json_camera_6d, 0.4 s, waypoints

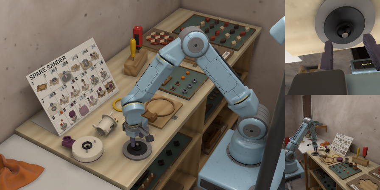R -36 196 1529, 0 80 60, 54 -50 68, 52. Base. Camera 1948, -1 -80 -60
{"arm": {"position": [-0.036, 0.196, 1.529], "rotation": [-0.842, -0.318, 0.435, 0.539, -0.504, 0.675], "gripper": 0.052}, "base": [0.000, 0.000, 0.000]}

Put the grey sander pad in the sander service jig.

{"arm": {"position": [-0.033, 0.220, 1.555], "rotation": [-0.842, -0.318, 0.435, 0.539, -0.505, 0.674], "gripper": 0.052}, "base": [0.000, 0.000, 0.000]}
